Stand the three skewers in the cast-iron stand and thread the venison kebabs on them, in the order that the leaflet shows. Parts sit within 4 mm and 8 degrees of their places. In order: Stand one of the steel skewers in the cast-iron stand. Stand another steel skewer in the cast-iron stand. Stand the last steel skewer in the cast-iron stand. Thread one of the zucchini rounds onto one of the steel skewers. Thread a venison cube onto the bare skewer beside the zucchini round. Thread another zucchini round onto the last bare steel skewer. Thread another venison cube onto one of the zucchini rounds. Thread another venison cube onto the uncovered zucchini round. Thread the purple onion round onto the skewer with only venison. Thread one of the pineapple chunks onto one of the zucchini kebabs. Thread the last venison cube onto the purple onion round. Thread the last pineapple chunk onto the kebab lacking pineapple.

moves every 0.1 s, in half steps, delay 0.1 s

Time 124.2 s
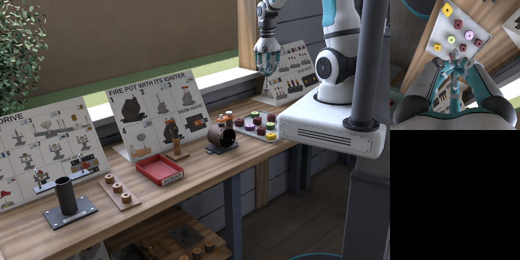C523 R572600627500600499469501595002t500491646i508497646m505507646r494507646l491497646e599484544

R603520580502530500500
R601522580502528500500
R601522580502526498500
R601524580502526498500
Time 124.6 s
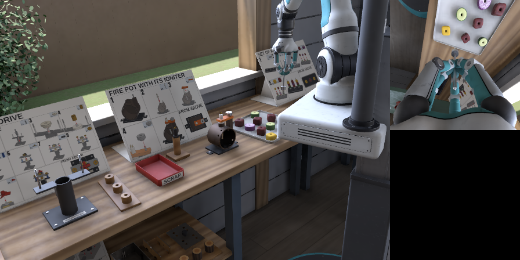C523 R594605644499600499490501599002t500491646i508497646m505507646r494507646l491497646e602487556

R601524580502524498500
R600526578502522498500
R600528578502520498500
R600530578502518500500
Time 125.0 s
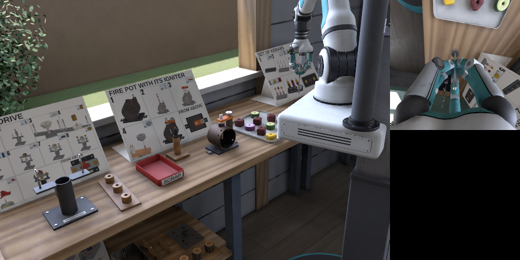C523 R616611661500600499508501600002t500491646i508497646m505507646r494507646l491497646e609495572

R598532577502516500500
R596534575502516498500
R596538575502516498500
R585538566502512500500
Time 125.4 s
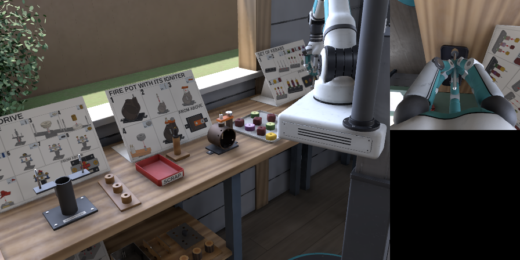C523 R638618678500600499521501598002t500491646i508497646m505507646r494507646l491497646e618508587

R565534550502508500500
R541522532502506498500
hold
R502498502
